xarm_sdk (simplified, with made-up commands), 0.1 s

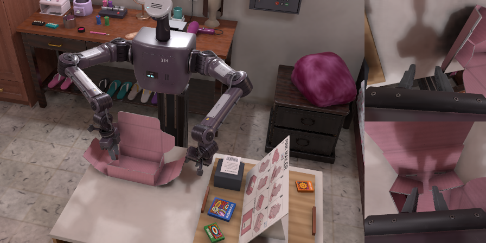R 514 -96 73, 1 18 -98, -100 2 -1, 29. L 473 264 84, -38 -40 -84, 15 -92 37, 40. Base. Camera 1827 581 1450, -75 -20 -63, -27 96 1
right.set_servo_cartesian([514.0, -96.1, 73.5, -179.7, 10.3, -90.8])
right.set_gripper_position(223)
left.set_servo_cartesian([472.7, 263.6, 83.8, 156.1, 24.0, -0.6])
left.set_gripper_position(309)
base.move(0.0, 0.0, 0.0)

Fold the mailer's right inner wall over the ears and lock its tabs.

right.set_servo_cartesian([512.7, -96.0, 68.1, -180.0, 10.0, -90.8])
right.set_gripper_position(221)
left.set_servo_cartesian([472.8, 243.8, 96.0, 153.8, 23.9, -0.3])
left.set_gripper_position(433)
